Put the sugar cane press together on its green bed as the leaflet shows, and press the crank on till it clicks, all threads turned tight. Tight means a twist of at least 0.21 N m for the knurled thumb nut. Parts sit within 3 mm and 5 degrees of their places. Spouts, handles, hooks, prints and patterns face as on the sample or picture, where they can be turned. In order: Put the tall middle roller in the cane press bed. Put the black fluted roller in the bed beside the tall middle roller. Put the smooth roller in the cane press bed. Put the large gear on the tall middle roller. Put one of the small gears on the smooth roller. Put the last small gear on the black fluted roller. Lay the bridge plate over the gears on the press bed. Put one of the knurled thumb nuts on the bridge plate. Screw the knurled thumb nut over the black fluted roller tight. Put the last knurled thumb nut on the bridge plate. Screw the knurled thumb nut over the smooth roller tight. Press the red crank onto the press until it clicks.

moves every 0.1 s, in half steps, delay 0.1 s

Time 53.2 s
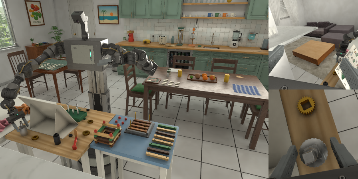C524 R287708536542588480458500409051e276613604 L441579533406507466471537588110e531610604

R500498500500500500460
R500498500500500500490
R500498500500500500490
R500498500500500500490
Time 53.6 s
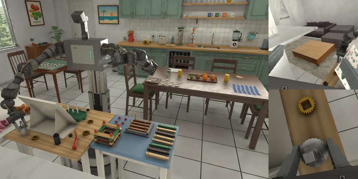C524 R287708536542588480458500409050e275612604 L440579533406507466471538588110e531610604

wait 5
R500482500
R504464499
R518432484
R539412474
R558400462
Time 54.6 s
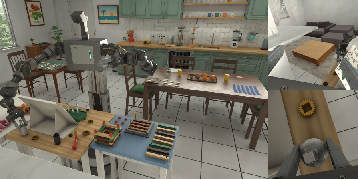C524 R289701534542589481458500409050e272605603 L440579532406507466471537588110e531610604

R573406456500502500500
R579416450
R581424449
R580426447499502498500
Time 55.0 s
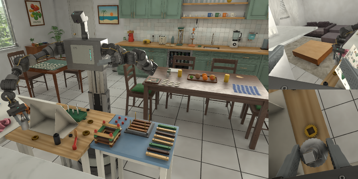C524 R303685525542589481457500410050e279596597 L441579533406507466471537588110e531610604

R581426449
R582428451498502501500
R584428452498502501500
R588430455
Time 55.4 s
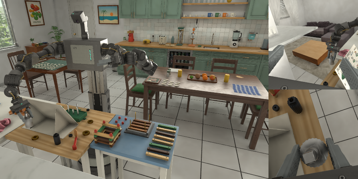C524 R318672515542589480456500410050e293589590 L440579533406507466471537588110e531610604

R590432460500502500500
R593434468
R596438477498502501500
R603442488497502499500e567476489
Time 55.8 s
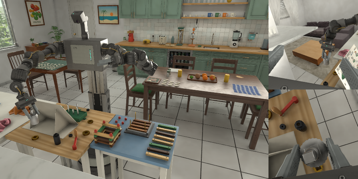C524 R336660507542589480455500411050e310584585 L440579532406507466471537588110e531610604

R604448502e554478494
R605454516500502500500e531474496
R607462531500502500500e506478500
R604472547e486482501
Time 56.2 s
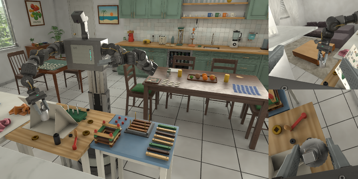C524 R357652507541589478454499411050e317580584 L441579532406507466471537588110e531610604

R598478558
R590486570499502498500
R585492580
R576498590
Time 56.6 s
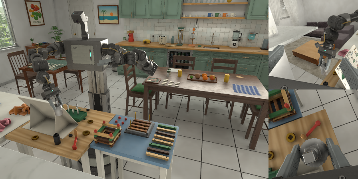C524 R377650518541589477453499412050e313580585 L441579532406507466471537588110e531610604

R567502598
R549506608
R531510612
R509514615502500499500
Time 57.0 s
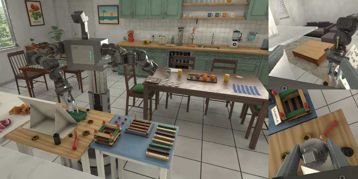C524 R389651537541588477452499412050e308583585 L441579532406507466471537588110e531610604

R493516614
R474518614
R462522610
R449522606
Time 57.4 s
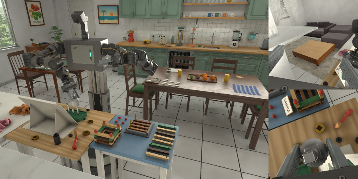C524 R387656559541588477452500412050e298588588 L441579533406507466471537588110e531610604

R442522604
R439522601500500500500
R438522600
R438524600e445518528
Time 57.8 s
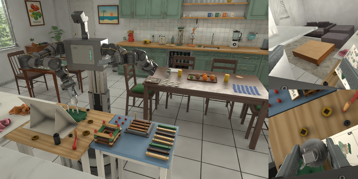C524 R377661578541588477452499412050e286593593 L441579533406507466471537588110e531610604

R441522596e453514527
R449518583e460516524
R462512562e473512519
R479504534e483508511
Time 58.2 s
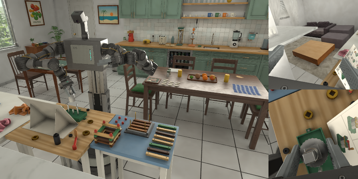C524 R366665595541588477452499412050e278597598 L440579533406507466471538588110e531610604

R493498514e495498504
Re498496501
hold
hold
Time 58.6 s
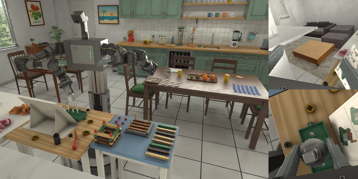C524 R364666598541588477452500412050e277598598 L441579533406507466471537588110e531610604

R499516503
R499538503e497540514
R499562503e494562524
R501568502500498500500e490572530
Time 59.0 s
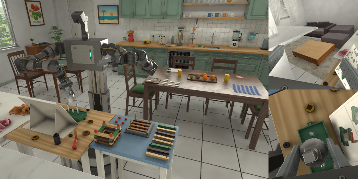C524 R365672598541588477452500412050e276605601 L441579533406507466471537588110e531610604

R499568503e490568534
R497558503e491556532
R497542503e493540526
R500534504e495532521
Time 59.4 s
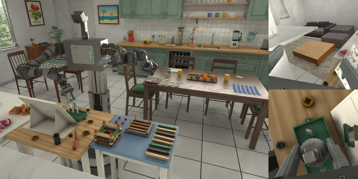C524 R365686598541588478453499412050e274618607 L440579533406507466471537588110e531610604

R501532502e495530521
R499540503e494534524
R499544503e494536528
R499544503e496534527
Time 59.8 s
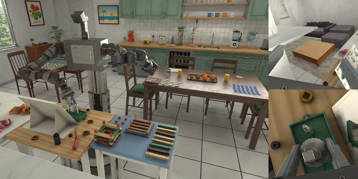C524 R365694598541588478453500412050e273625612 L441579533406507466471537588110e531610604

R499532503e497524520
R499522503e500518515
Re498506507
hold
